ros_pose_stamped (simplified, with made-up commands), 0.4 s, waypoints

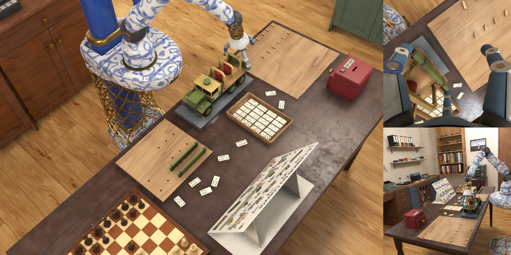R 397 326 130, 1 29 -96, 90 42 14, 142, tips 0 -80 146, 68 39 147, -70 41 146. Base. Camera 1156 -804 1398, -42 42 -80, 76 65 -6
pose: {position: {x: 0.3970, y: 0.3262, z: 0.1303}, orientation: {x: -0.522, y: -0.841, z: -0.125, w: 0.072}}
gripper: {position: 0.1421}
thumb: {thumb_x: 0.0000, thumb_y: -0.0801, thumb_z: 0.1464}
index: {index_x: 0.0675, index_y: 0.0391, index_z: 0.1469}
middle: {middle_x: -0.0699, middle_y: 0.0409, middle_z: 0.1464}
base: {forward: 0.0000, left: 0.0000, turn_left: 0.000}

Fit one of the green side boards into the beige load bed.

pose: {position: {x: 0.3971, y: 0.3253, z: 0.1481}, orientation: {x: -0.522, y: -0.841, z: -0.125, w: 0.072}}
gripper: {position: 0.1409}
thumb: {thumb_x: 0.0000, thumb_y: -0.0779, thumb_z: 0.1463}
index: {index_x: 0.0670, index_y: 0.0388, index_z: 0.1467}
middle: {middle_x: -0.0669, middle_y: 0.0386, middle_z: 0.1465}
